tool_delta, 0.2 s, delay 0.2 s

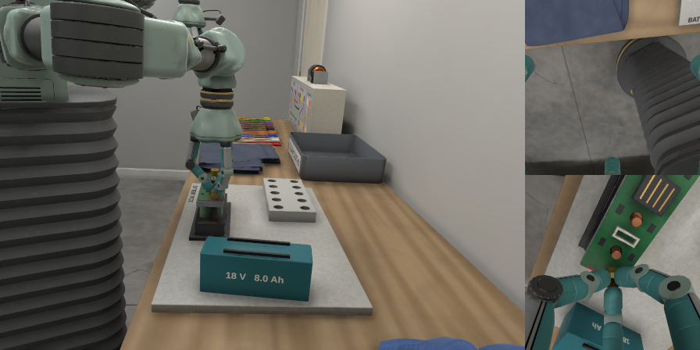R -76 256 727, 0 100 0, 100 0 4, 7, tips 0 -11 144, 11 5 145, -11 7 145. L -212 48 1219, 0 100 0, 47 0 -88, 142, tips 0 82 147, 71 -41 147, -71 -41 147. Base. Camera 379, 2 30 95, 100 -6 0

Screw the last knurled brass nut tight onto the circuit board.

R500500503500500621493t500506497i489496494m510494494 L500500500 B500500500
